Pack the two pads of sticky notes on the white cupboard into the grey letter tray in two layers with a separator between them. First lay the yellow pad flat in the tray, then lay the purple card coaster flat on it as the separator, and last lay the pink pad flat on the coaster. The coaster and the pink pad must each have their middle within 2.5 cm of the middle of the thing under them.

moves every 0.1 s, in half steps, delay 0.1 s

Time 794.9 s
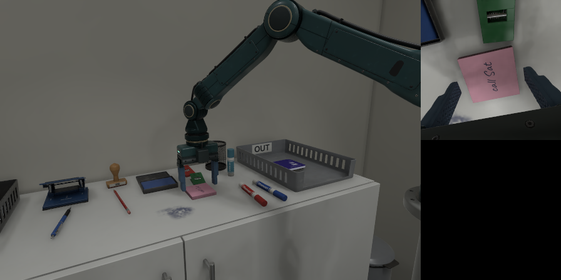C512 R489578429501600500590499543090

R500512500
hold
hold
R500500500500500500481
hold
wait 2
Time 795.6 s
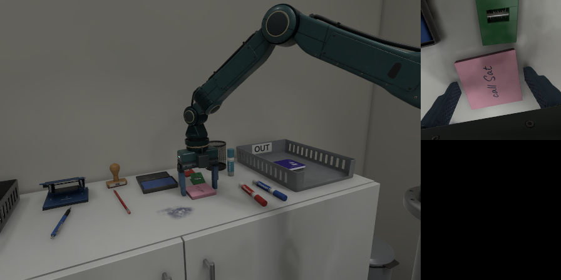C512 R489580429501600500590499543090

hold
hold
hold
R500500500500500500494
hold
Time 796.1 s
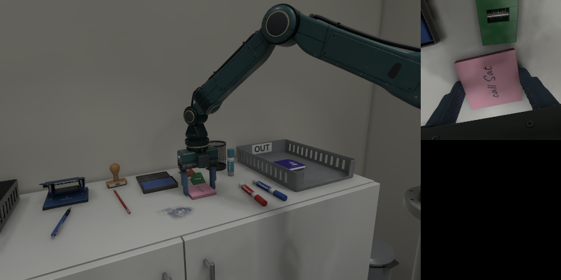C512 R489580429501600500590499543075

hold
R500486500
R500470500
R501438502
R507416502
R520398513
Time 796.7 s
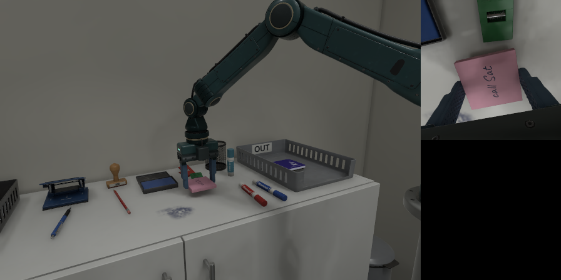C512 R489569429501600501590499543075

R538400524
R565418539
R585444549
R599472558
R601488561500500500500
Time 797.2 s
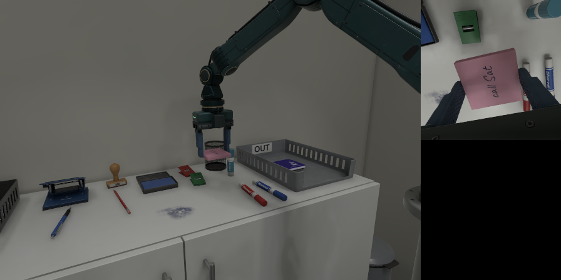C512 R505552439500600500590500543075

R603498563
R603500563
R603500563
R605500563
R603500563
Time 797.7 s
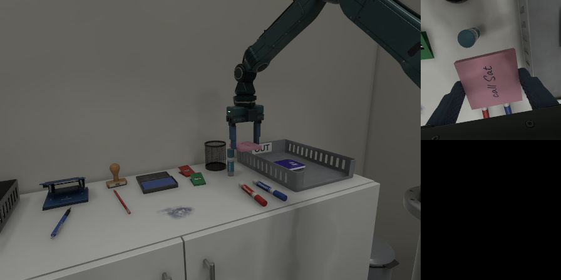C512 R531552454500600500590500543075

R604500562
R603500563
R603502563
R601508561
R597518559
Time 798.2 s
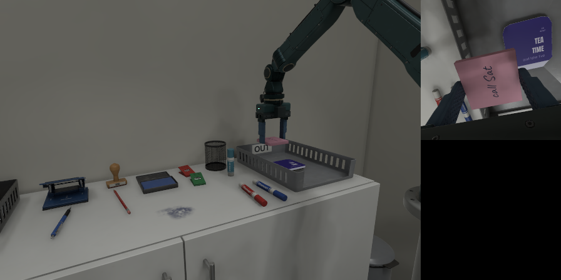C512 R556552470500600500590500543075

R582540549
R561560537
R533558520
R513542508
R501522502
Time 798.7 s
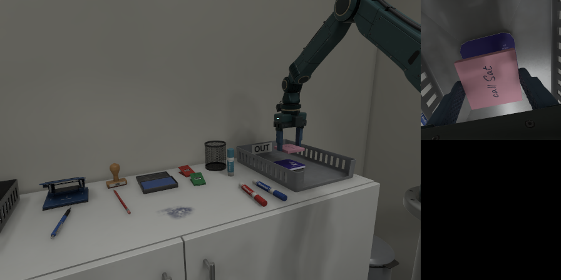C512 R569564478500600500590500543075

hold
R500502500
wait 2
R500508500
R500518500
R499534498
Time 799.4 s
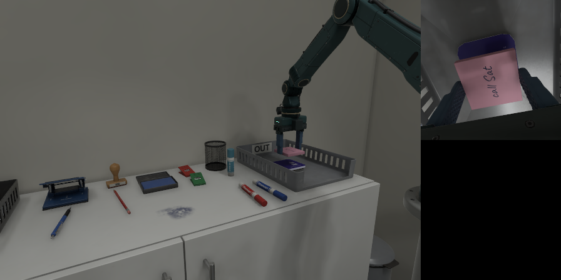C512 R569566478500600500590499543075

R499542498
R500542500
R500534500
R500522500
R500516500
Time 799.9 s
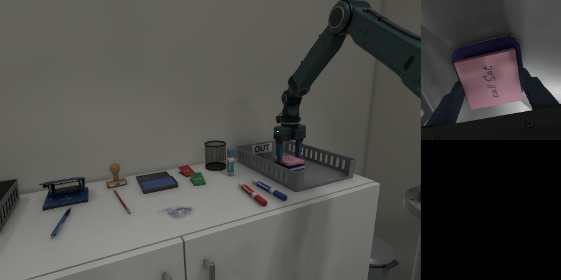C512 R569575478500600500590499543075

R500508500
hold
hold
R500502500500500500515
hold
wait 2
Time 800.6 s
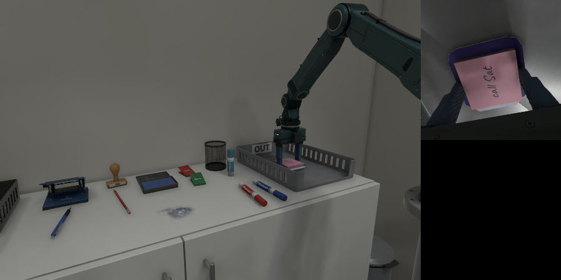C512 R569576477501600500590499543075

hold
hold
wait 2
R500488500
R500472500
R500446500
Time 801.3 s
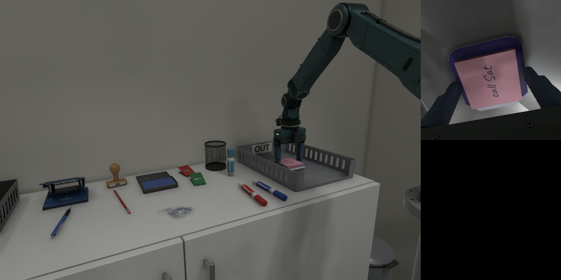C512 R569574477501600500590499543090

R500424497
R503406490
R505396484
R508402474
R509414468
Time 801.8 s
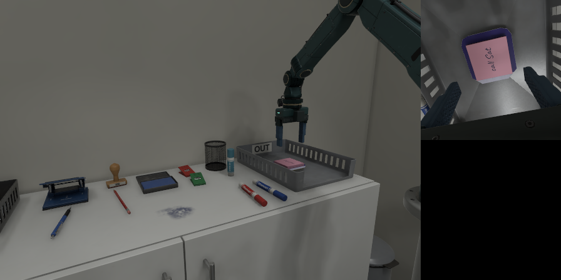C512 R570552475501600501590499543090

R507440472
R506462481
R503484490
hold
hold
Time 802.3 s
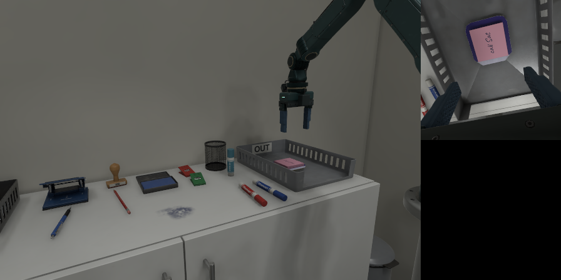C512 R571543470501600500590499543090

hold
hold
hold
hold
hold
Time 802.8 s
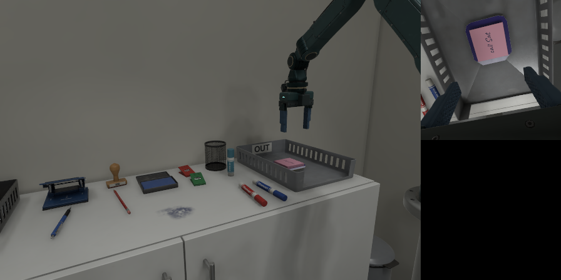C512 R571543470501600500590499543090

hold
hold
hold
hold
hold
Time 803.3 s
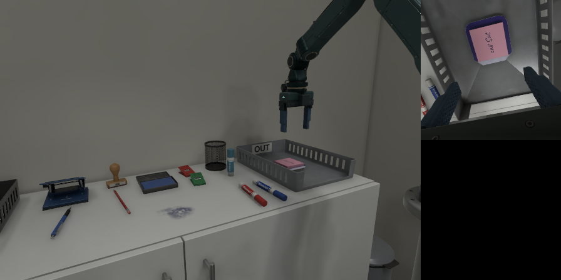C512 R571543470501600500590499543090

done
